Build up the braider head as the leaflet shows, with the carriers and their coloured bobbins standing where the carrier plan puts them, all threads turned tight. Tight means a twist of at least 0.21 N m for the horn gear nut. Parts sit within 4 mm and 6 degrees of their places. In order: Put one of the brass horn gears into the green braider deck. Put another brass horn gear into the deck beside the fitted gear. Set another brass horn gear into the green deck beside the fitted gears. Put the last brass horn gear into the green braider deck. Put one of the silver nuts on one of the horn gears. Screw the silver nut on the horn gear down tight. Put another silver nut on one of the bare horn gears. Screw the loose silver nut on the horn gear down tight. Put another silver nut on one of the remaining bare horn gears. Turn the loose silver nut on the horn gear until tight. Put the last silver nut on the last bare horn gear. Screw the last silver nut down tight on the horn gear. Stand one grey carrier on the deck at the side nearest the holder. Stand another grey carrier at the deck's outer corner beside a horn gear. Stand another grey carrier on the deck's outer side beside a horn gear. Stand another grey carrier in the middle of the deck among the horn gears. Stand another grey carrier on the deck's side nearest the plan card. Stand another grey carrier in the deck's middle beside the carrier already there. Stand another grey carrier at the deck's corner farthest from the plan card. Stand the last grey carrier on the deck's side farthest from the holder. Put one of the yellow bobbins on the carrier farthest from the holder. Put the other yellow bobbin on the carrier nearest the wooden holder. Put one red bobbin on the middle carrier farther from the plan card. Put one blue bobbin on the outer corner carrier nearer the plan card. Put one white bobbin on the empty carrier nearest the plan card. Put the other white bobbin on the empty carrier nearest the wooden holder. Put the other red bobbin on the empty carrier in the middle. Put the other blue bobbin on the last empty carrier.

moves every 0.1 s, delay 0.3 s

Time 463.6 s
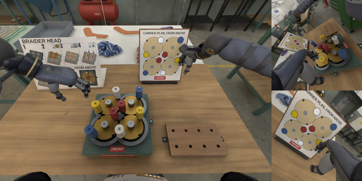C552 R564599370500600500496500600051t515514625i524579626m506579625r490540566l478539559e621550286 L441584314501600498405500468065t515493624i524413625m507413625r490460566l478461560e362551256 E500552

L489500519500481501500
L489500519500481501500
L489500518501482500500
L489500518501482500500
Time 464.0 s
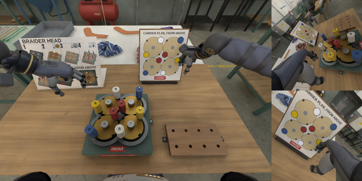C552 R564599370500600500496500600051t515514625i524579626m506579625r490540566l478539559e622550287 L436583323501600498421500439065t515493624i524413625m507413625r490460566l478461560e362551254 E500552

L489500518500481501500e500497506
L489500518500481501500
L490500518501481501500
L490501518501481501500
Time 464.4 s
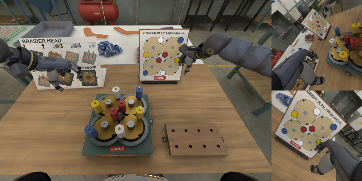C552 R564599370500600500496500600051t515514625i524579626m506579625r490540566l478539559e622550287 L431583330502600499438500422065t515493624i524413625m507413625r490460566l478461560e362551255 E500552

L489500518500481501500
L489500519500482500500
L489500519500482500500
L489500518500481501500
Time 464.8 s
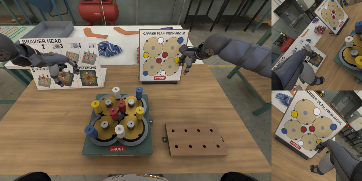C552 R564599370500600500496500600051t515514625i524579626m506579625r490540566l478539559e622550286 L427584338501600500463500407065t515493624i524413625m507413625r490460566l478461560e362551258 E500552

L490499516501483501500
L492500513501486501500
L495500509500490501500
L497500506500494500500
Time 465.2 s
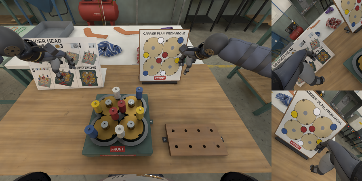C552 R564599370500600500496500600051t515514625i524579626m506579625r490540566l478539559e622550286 L422584346501600500491500400065t515493624i524413625m507413625r490460566l478461560e364552264 E500552

L498500503500497500500
hold
hold
hold
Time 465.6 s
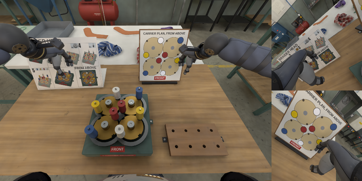C552 R564599370500600500496500600051t515514625i524579626m506579625r490540566l478539559e621550286 L419584350500600500505500400065t515493624i524413625m507413625r490460566l478461560e366552268 E500552

hold
hold
hold
hold
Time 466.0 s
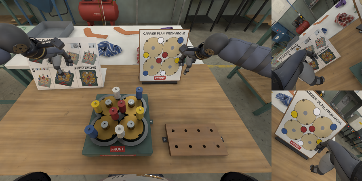C552 R564599370500600500496500600051t515514625i524579626m506579625r490540566l478539559e621550286 L419584350500600500505500400065t515493624i524413625m507413625r490460566l478461560e366552268 E500552

hold
hold
hold
hold
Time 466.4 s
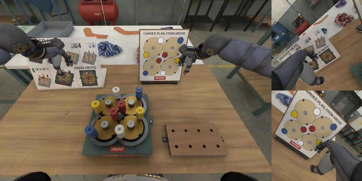C552 R564599370500600500496500600051t515514625i524579626m506579625r490540566l478539559e622550286 L419584350500600500505500400065t515493624i524413625m507413625r490460566l478461560e366552268 E500552

done
